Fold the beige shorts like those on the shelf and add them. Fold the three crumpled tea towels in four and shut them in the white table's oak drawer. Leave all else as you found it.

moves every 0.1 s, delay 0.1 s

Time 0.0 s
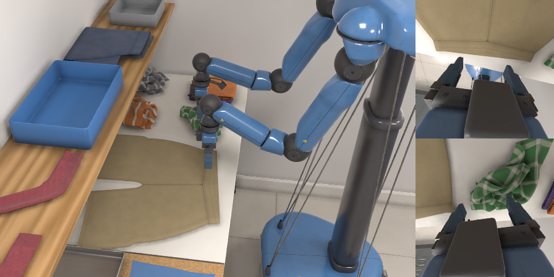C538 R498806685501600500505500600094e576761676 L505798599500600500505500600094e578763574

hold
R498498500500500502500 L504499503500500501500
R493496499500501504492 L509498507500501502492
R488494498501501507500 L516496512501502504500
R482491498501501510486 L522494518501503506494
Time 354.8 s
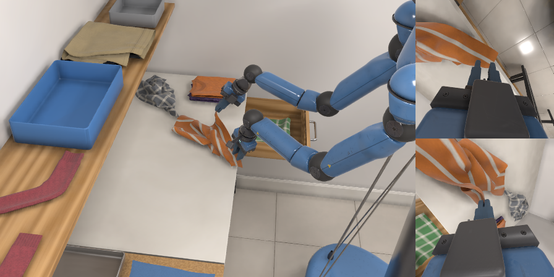C538 R515806690442581508420441511002e619769647 L535822632479594528552535422028e602773555

L513500493509489508504
L513501493509489508500
L512501495510489508503
L511502495510489508500
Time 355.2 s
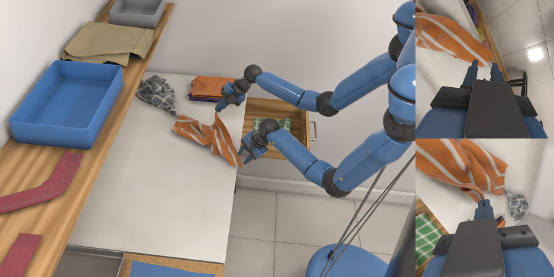C538 R515806690442581508420441511002e619769647 L541822629463586536559551438035e614781544

L511502496509489509503
L510503497508490510500
L510505498507491511503
L510507498507491511500
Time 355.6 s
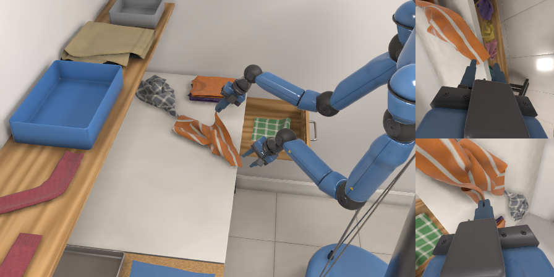C538 R515806690442581508420441511002e619769647 L546823627446574539559567455041e623784537

L509509498507490512500
L508510498507491511500
L508510498506492510503
L506508498505494508500
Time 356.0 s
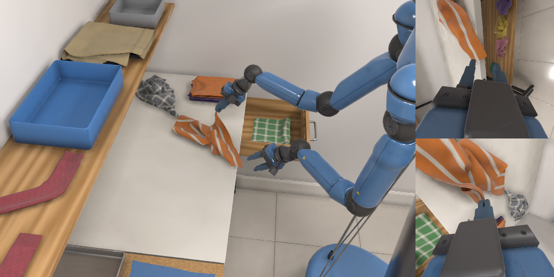C538 R515806690442581508420441511002e619769647 L549828626429560538552580471044e627785533

L504506499504496505500
hold
L500501500500499501500
hold
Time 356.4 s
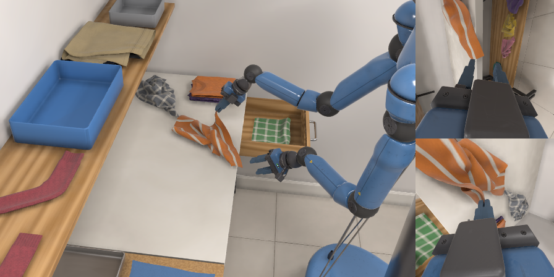C538 R515806690442581508420441511002e619769647 L551830626424553537548585477044e628785532

L500500500500500500500
L499500500501500500497
L496504503502498503500
L492508506502495507500
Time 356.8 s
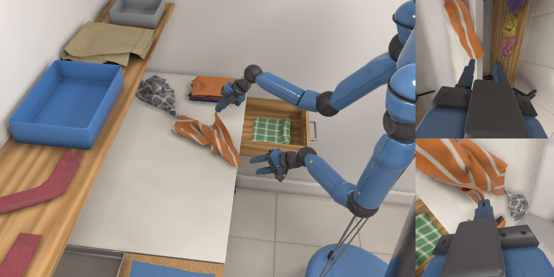C538 R515806690442581508420441511002e619769647 L551830626423553536548585478044e628785532

L490508508503495508496
L489506508503495508497
L489504506503496507500
L488501506502497505500
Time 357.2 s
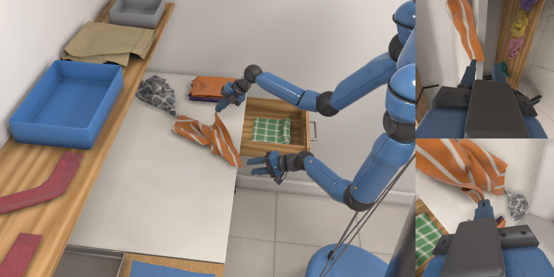C538 R515806690442581508420441511002e619769647 L546833629415542533539591484038e625784539

L487499505501498502500
L487499506
L486500505500500500500
L486499505500500500478
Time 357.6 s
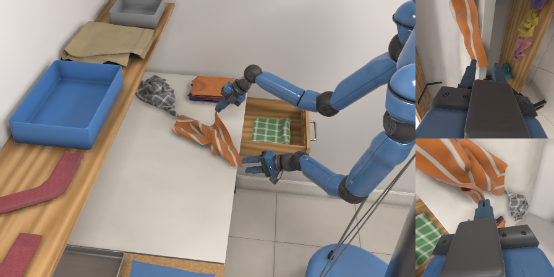C538 R515806690442581508420441511002e619769647 L540834632413538531535593488038e621781547

L492497503
L497495501500500500462
L500494499
L500494499
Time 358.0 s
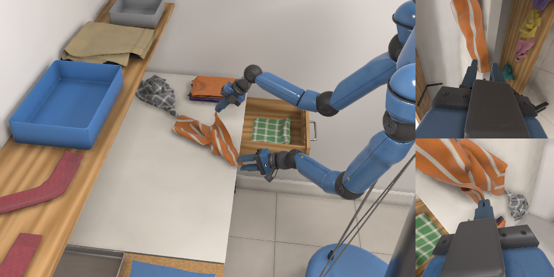C538 R515807690442581508420441511002e619769647 L537832633413538531535593488027e620781548

hold
hold
hold
hold
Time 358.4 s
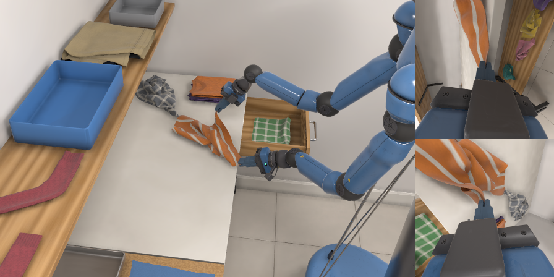C538 R515806690442581508420441511002e619769647 L537831633413538531536593488002e620781547

R501497500 L500495500
R503494499500500501500 L499490499500500499500
R504491499500499502500 L498485497499500498500
R505487498501499503500 L497480496499500498500
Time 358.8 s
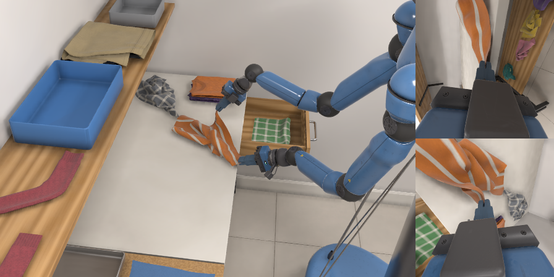C538 R516804689440580507421440511002e620770647 L536827632413539531537592487002e621782545

R506484497501499503500 L497477495499500497500
R507483496500499503500 L497474494499500497500
R507482496500499503500 L497471493499500498500
R507480496500499504500 L498470492499499498500
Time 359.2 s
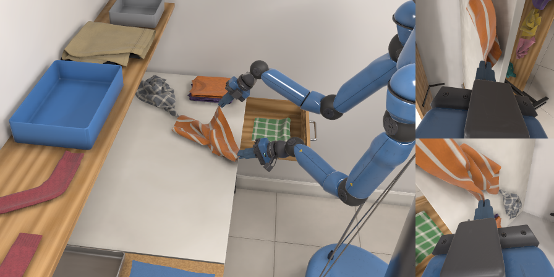C538 R518797688436577507424436509002e624772646 L535816630415543530541590485002e622783542

R509479494500499504500 L498469491499499498500
R509478493501499505500 L497467489
R509477491501499505500 L497466487500499499500
R509476490500499505500 L497465485500499498500
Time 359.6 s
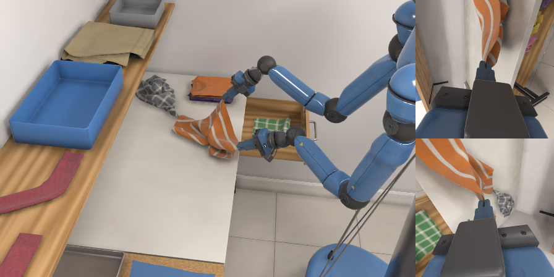C538 R522789686432573507428431507002e627774644 L534804626416545529543589485002e622783540

R510475489500499505500 L497464484
R510475489500499505500 L497463483499499499500
R510474488500499505500 L498463483499498499500
R510473487500499505500 L498463484
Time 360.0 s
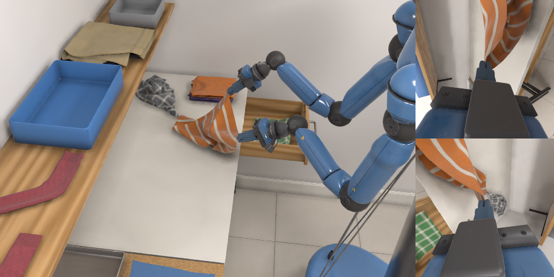C538 R527776680426566507434425506002e631777642 L533786618417548527545588485002e622784538

R510472487501499505500 L498463484500499499500
R510472487501500504500 L498463484500499498500
R510472487500500504500 L499463484
R510471488500499505500 L499463484499498500500
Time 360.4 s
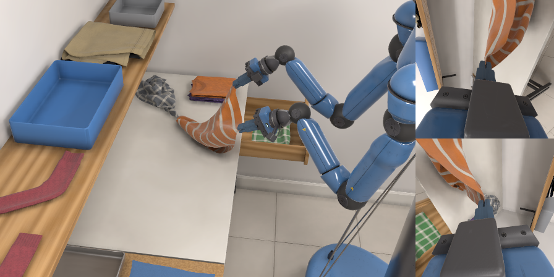C538 R531764674421561507439421505002e633778640 L532770611417549527547587485002e620783540

R510471488500499505500 L499463486500498501500
R510470488500499505500 L500464486500498502500
R509469488500499505500 L501464486500498502500
R509469487500500504500 L502463486501497502500
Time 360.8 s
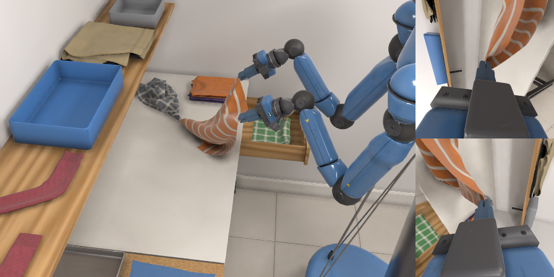C538 R535753670417556506444417504002e633778640 L532756605416548525546588486002e617782543

R510468487500500504500 L503463485501497502500
R510467487500499505500 L504464485500498502500
R510467487500499505500 L504463486500498502500
R510466486501500504500 L505463487500498502500
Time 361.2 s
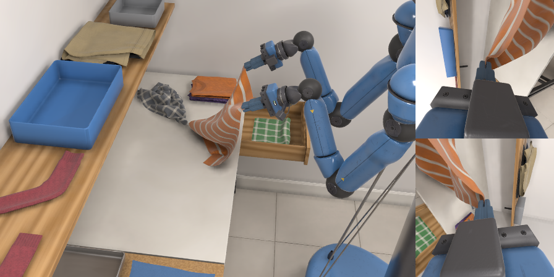C538 R539738664414550506450414504002e630776641 L533739599414545522544589489002e612779548

R510466486501500504500 L506464486500498502500
R509465487500499505500 L506464486501497502500
R509466487500499505500 L506465487501497502500
R509470488500500504500 L506469489
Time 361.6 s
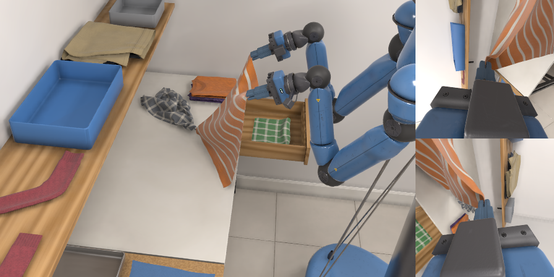C538 R543723658411544506456410503002e623773642 L536724593412542519541591491002e606774556

R507476491500500503500 L505476491500499501500
R504483493 L503483493500499501500
R502491496 L501491497500499501500
hold
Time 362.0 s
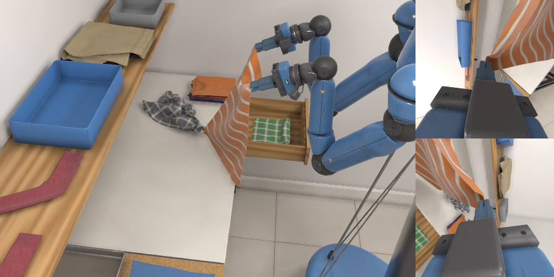C538 R546714654409541506459409503002e616768643 L537714589411541518540591492002e601768564

R500499500500500501500
hold
hold
hold
